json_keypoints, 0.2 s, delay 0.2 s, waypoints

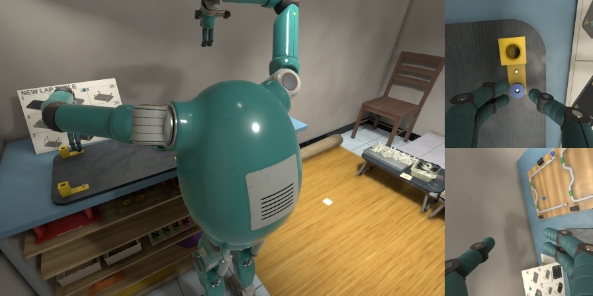R 397 -127 1341, 75 -24 -62, -59 18 -79, 69, tips 0 -44 145, 12 43 147, -12 43 147. L 584 450 899, -1 8 -100, 99 -16 -2, 27, tips 0 23 145, 12 -21 146, -12 -21 146. Base. Camera -548 377 1466, 72 -44 -54, -53 -85 -1
{"right": {"points": [306.6, -98.6, 1414.9, 423.0, -134.8, 1375.7, 370.1, -118.9, 1305.6], "thumb": [0.0, -43.6, 145.4], "index": [11.5, 42.7, 146.6], "middle": [-11.5, 42.7, 146.6]}, "left": {"points": [585.8, 440.0, 1018.9, 607.6, 446.4, 898.7, 561.3, 453.9, 899.9], "thumb": [0.0, 22.8, 145.1], "index": [11.5, -21.3, 146.1], "middle": [-11.5, -21.2, 146.4]}, "base": [0.0, 0.0, 0.000]}

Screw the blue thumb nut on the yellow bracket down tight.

{"right": {"points": [307.1, -98.8, 1415.2, 423.2, -135.3, 1375.4, 369.7, -119.3, 1305.3], "thumb": [0.0, -43.9, 145.1], "index": [11.5, 42.8, 146.3], "middle": [-11.5, 42.8, 146.3]}, "left": {"points": [585.0, 442.8, 1020.0, 602.0, 468.0, 901.5, 566.1, 437.0, 899.3], "thumb": [0.0, 23.2, 145.0], "index": [11.5, -21.1, 146.1], "middle": [-11.5, -21.6, 146.4]}, "base": [0.0, 0.1, 0.000]}
